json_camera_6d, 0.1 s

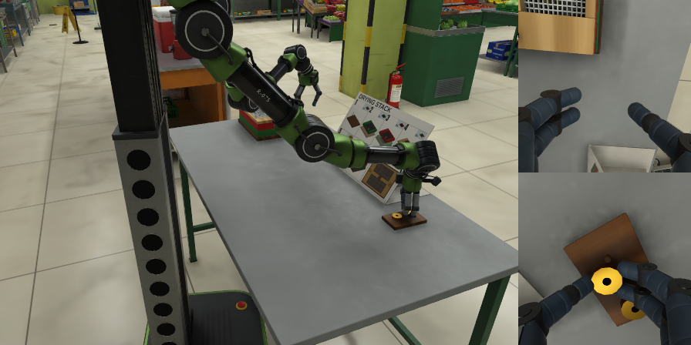R 468 122 1306, 1 89 46, -8 46 -88, 20, tips 0 -18 143, 12 21 145, -12 17 145. L 218 -310 1843, 1 89 45, 94 -17 31, 47, tips 0 33 145, 12 -31 146, -12 -32 147. Base. Camera 746, -1 -89 -46
{"right": {"position": [0.468, 0.122, 1.306], "rotation": [0.997, 0.023, -0.073, -0.075, 0.461, -0.884], "gripper": 0.020, "thumb": [0.000, -0.018, 0.143], "index": [0.012, 0.021, 0.145], "middle": [-0.012, 0.017, 0.145]}, "left": {"position": [0.218, -0.310, 1.843], "rotation": [-0.352, -0.423, 0.835, 0.936, -0.165, 0.311], "gripper": 0.047, "thumb": [0.000, 0.033, 0.145], "index": [0.012, -0.031, 0.146], "middle": [-0.012, -0.032, 0.147]}, "base": [0.000, 0.000, 0.000]}

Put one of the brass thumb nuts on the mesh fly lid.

{"right": {"position": [0.468, 0.117, 1.304], "rotation": [0.997, 0.025, -0.072, -0.075, 0.463, -0.883], "gripper": 0.005, "thumb": [0.000, -0.009, 0.140], "index": [0.012, 0.009, 0.142], "middle": [-0.012, 0.011, 0.144]}, "left": {"position": [0.221, -0.302, 1.833], "rotation": [-0.335, -0.425, 0.841, 0.942, -0.156, 0.297], "gripper": 0.041, "thumb": [0.000, 0.028, 0.145], "index": [0.012, -0.028, 0.146], "middle": [-0.012, -0.028, 0.147]}, "base": [0.000, 0.000, 0.000]}
